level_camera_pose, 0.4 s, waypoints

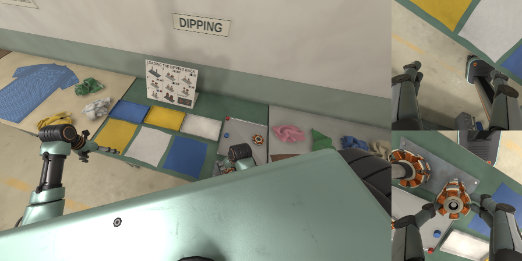R 179 736 175, 0 100 0, -97 0 -25, 55, tips 0 -40 145, 12 32 146, -12 33 147. L -478 641 209, 0 100 0, 97 0 23, 126, tips 0 75 145, 12 -74 147, -12 -74 147. Base. Camera 874, 0 88 48, 100 0 0
R545684294500600500403500475055t500500500i500500500m500500500 L381660302500600500597500523126t500500500i500500500m500500500 B500500500

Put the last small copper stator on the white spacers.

R545687294500600500403500475040t500520496i500484497m500484497
